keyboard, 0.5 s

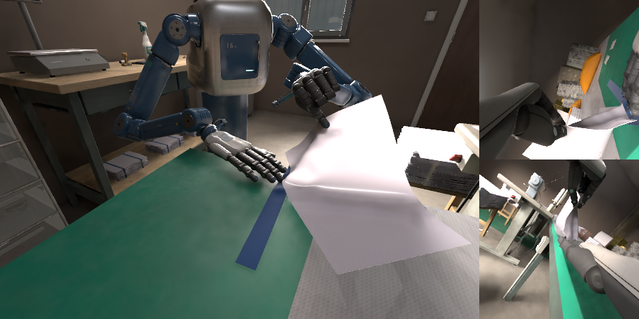R 27 424 601, 30 92 -25, 72 -39 -58, 39, tips 79 147 106, 38 204 137, 5 211 152, -25 206 138, -57 175 121. L 224 196 545, 36 54 -76, 44 62 65, 0, tips 20 -56 177, 24 -72 178, 9 -64 89, -14 -61 80, -31 -59 72. Camera 1062, 0 49 87, 100 0 0

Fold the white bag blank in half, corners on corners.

R> d2 f1 w2 middle 1 9 -8 L> d6 f3 s3 thumb 0 6 3 index -1 -6 3
